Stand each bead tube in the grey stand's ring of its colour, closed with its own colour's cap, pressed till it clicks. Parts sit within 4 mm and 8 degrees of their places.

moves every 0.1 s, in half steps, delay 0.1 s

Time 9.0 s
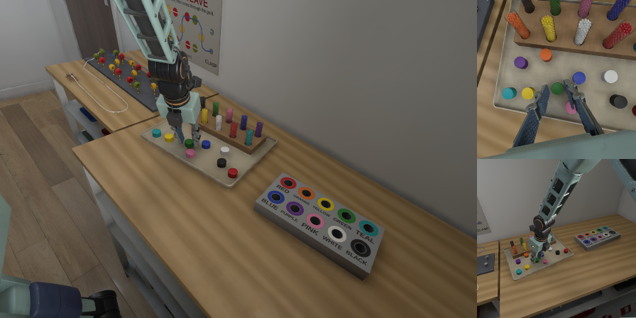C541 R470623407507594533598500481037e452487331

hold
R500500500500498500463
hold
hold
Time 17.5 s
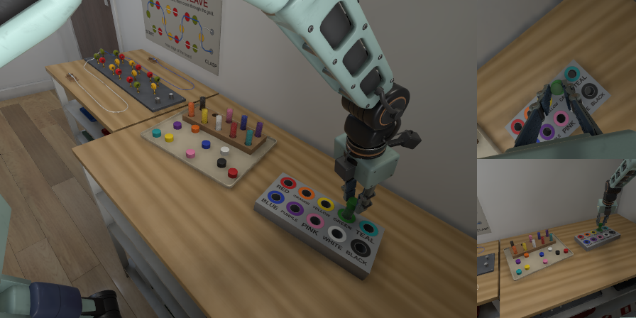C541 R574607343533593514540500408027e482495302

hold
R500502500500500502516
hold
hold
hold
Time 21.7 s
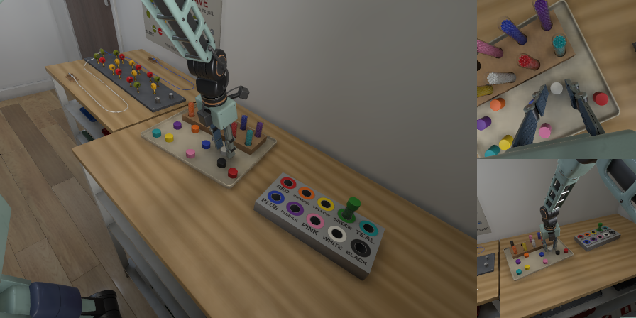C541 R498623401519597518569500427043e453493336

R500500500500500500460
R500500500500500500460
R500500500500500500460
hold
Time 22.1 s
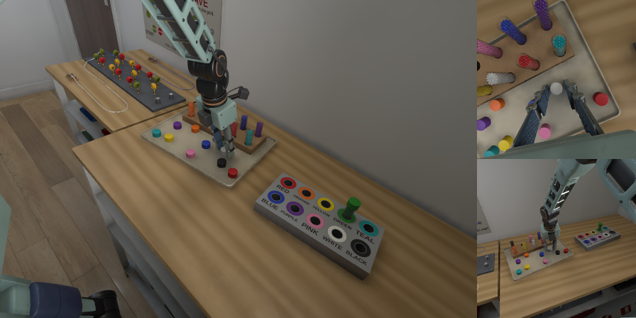C541 R498623401519597518569500427031e453493336

hold
hold
R500496500
R498482500
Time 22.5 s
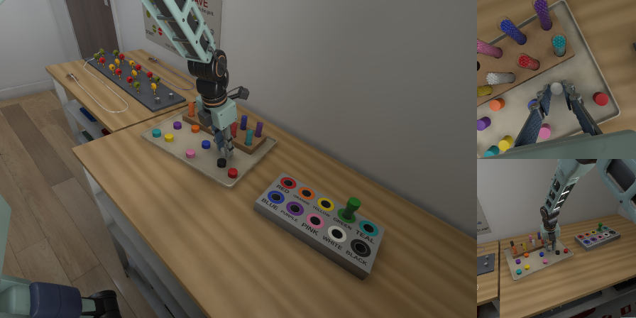C541 R498623401519597518569500427028e453493336

R498464502
R494448517500502500500
R492440533500504500500
R486436552498508500500e481494506
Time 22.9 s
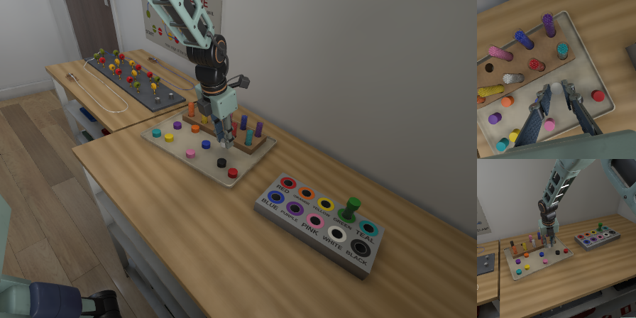C541 R497614404519597518568500427028e451489334

R482434569500510500500
R481442573500508500500
R480454569500508500500
R483472559
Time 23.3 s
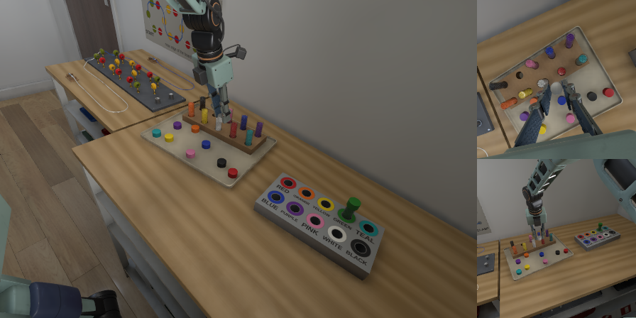C541 R494601418520597516563500422028e446489337

R487492544502502498500
R495512525502502500500
R499522510
R500518502
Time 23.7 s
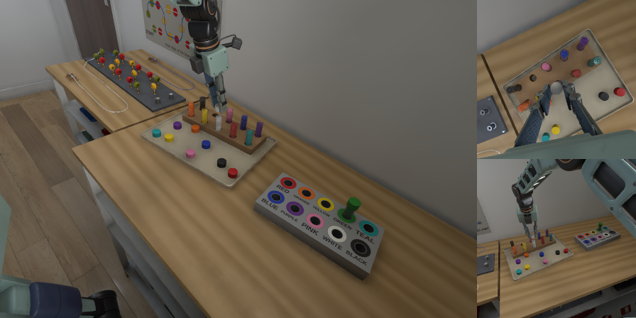C541 R491601426520597515561500421028e444495342

hold
hold
hold
R500506500
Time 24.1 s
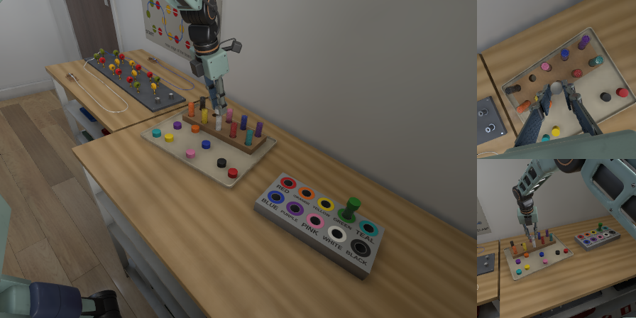C541 R491602426520597516561500421028e444496343

R502510500
R502514500
R502518500
R500520498
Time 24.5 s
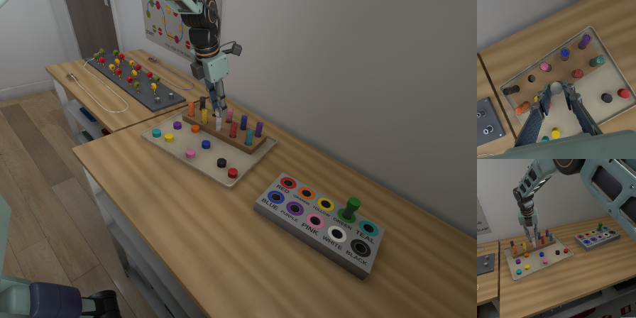C541 R491604426520597516561500421028e445496343

R500518498
R498516500
R498518498
R498524496
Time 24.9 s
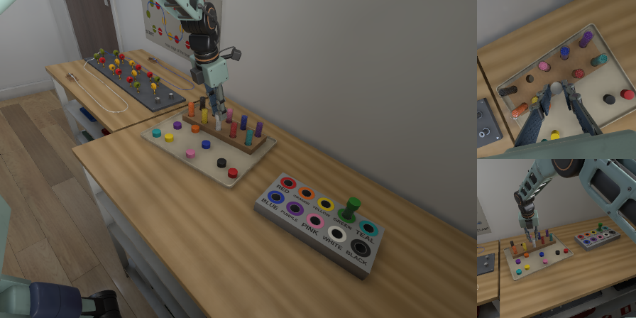C541 R491607426521596516561500421028e445498344

R498530496498500500500
R498530496
hold
hold
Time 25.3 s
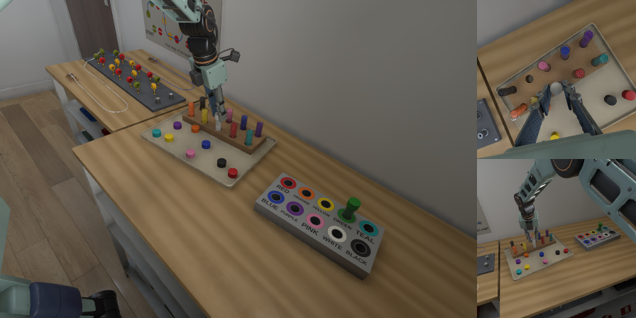C541 R491608426522596517561500421028e444498345

hold
R500512498
R500498500
R500476500
R502448500
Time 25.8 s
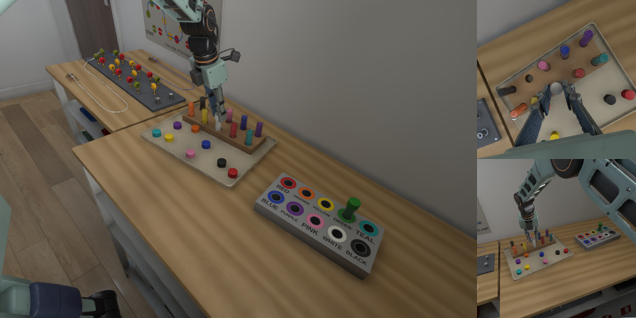C541 R491608426521597516561500421028e444498344

R509424491500502500500
R517418478500504500500
R531422458500504500500
R543434440500504500500
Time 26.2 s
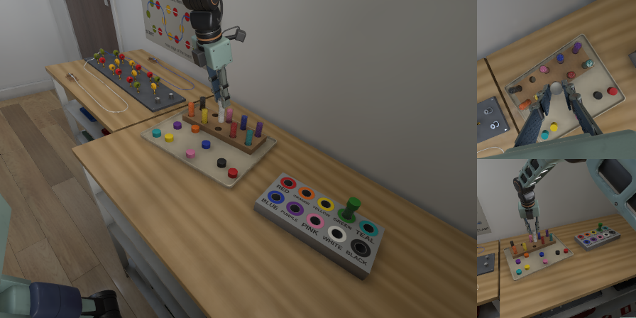C541 R494592423521596516560500420028e444491340

R554450427500506500500
R557464422498508500500
R561474420498508500500
R561482420498508500500
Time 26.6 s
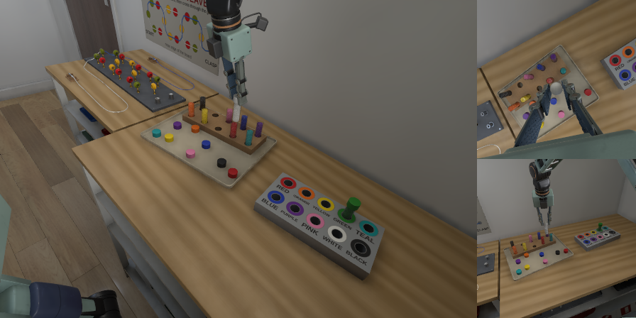C541 R506582407522596515556500417028e446481329

R562488416500508500500
R562492418500508500500
R564496416500508500500
R564500416498508500500
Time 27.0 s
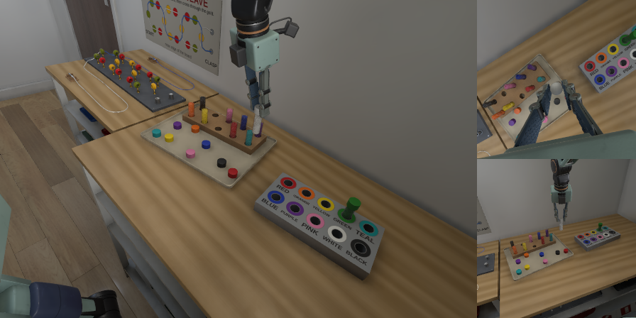C541 R519579389523596514551500414028e450476320

R564502416498508498500
R562506418500508498500
R562510416500510500500
R562510416500508500500
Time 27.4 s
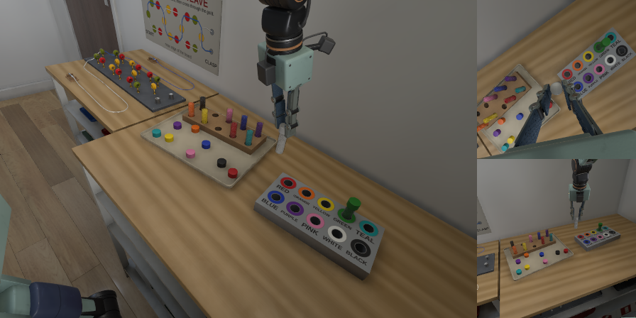C541 R533580371524596512546500411028e455474312

R562514416500508500500
R562518416500508498500
R562522418500508498500
R561524420500506500500
